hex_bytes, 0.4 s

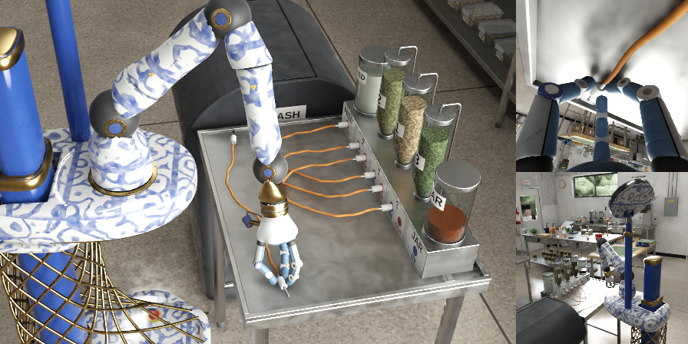R 71 1190 1085, 12 91 -39, 96 0 29, 19, tips 0 -19 146, 10 8 144, -18 10 147. Base. Camera 1205, 1 63 77, 100 -2 0

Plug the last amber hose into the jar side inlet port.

818804835800800800FFF8008957AE73D78F7818D5789785800800800
